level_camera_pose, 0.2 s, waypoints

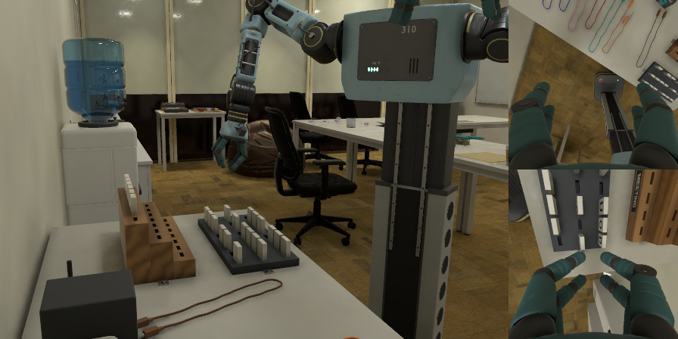R -82 268 1368, -21 97 -7, -92 -23 -32, 19, tips 19 -18 131, 19 17 131, -19 17 131, -19 -18 131. L 280 -93 698, 0 100 0, -77 0 64, 112, tips 19 66 131, 19 -66 131, -19 -66 131, -19 66 131. Base. Camera 468, 0 20 98, 100 -1 0
R479567592479597493408477468019t500500500i500500500m500500500r500500500 L570477425500600500423500564112t500500500i500500500m500500500r500500500 B500500500

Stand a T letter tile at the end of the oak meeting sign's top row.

R479580592479597493408477468019m500499500
